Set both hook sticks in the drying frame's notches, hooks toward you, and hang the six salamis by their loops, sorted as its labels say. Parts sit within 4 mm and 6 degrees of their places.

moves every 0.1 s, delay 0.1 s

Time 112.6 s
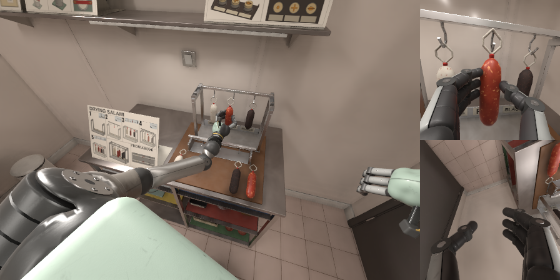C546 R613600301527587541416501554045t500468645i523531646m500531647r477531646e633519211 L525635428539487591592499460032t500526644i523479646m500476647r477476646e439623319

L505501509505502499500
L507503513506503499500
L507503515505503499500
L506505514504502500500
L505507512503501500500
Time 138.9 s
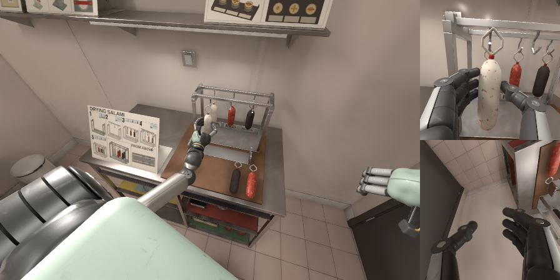C546 R614600301527587541416501554045t500468645i523531646m500531647r477531646e633520212 L497634414526487596597501474035t500526644i523474646m500474647r477474647e428635288

L503500513504500498500
L503501514504501498500
L503503514503501499500
L503504513502501499500
L503505511502500499500
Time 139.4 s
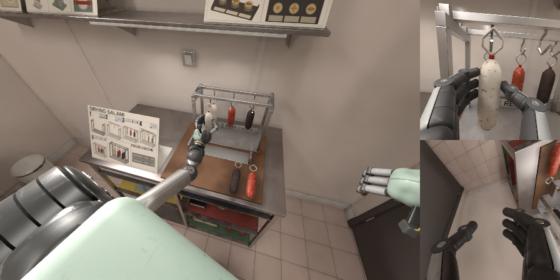C546 R614600301527587541416501554045t500468645i523531646m500531647r477531646e633520212 L498635420526481595596501473035t500526644i523474646m500474647r477474647e433636293

L502506509
L502507507501500500500
L501506505502500500500
L501506503
L501504502501500499500
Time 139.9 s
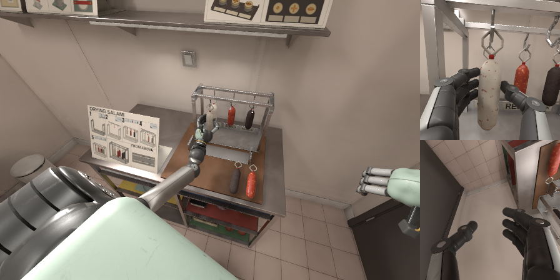C546 R613600301527587541416501554045t500468645i523531646m500531647r477531646e633520212 L499639427526477594596501473035t500526644i523474646m500474647r477474647e439635297

L500502501501500499500
hold
L499499499
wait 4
L499499498
hold
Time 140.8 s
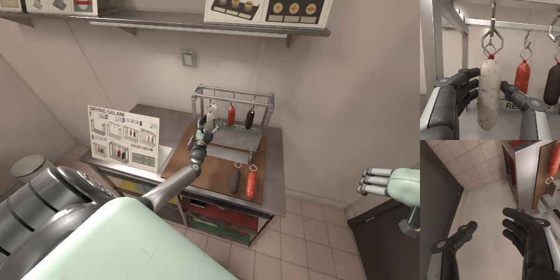C546 R613600301527587541416501554045t500468645i523531646m500531647r477531646e633520212 L500641427526476594596500473035t500526644i523474646m500474647r477474647e441635298

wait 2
L499499499t500491498i500505499m500506499r500506499
L498500500t500501500i500501500m500501500r500501500
Li500499500m500499500r500499500
L499499499501500500500
Lt500500499i500498500m500498500r500499500
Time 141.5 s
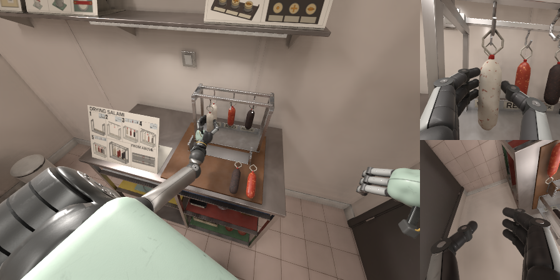C546 R613600301527587541416501554045t500468645i523531646m500531647r477531646e633520212 L499642427526476594596500473038t500529644i523474647m500473647r477473647e441635298

L500500499r500498500
Lt500505500i500495500m500495500r500494500e499499504
Lt500510501i500492500m500492500r500491500
Li500491500
L499500498i500494500
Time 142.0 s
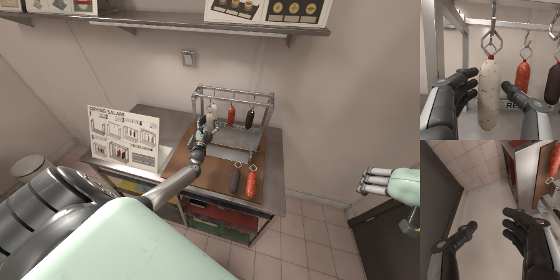C546 R613600301527587541416501554045t500468645i523531646m500531647r477531646e633519212 L499642427526475593596501473046t500532644i523469647m500468647r477468647e441635299

L498499494
L497497487
L495494477498500500500m500499500
L493492468496500501500
L494488459493500502500
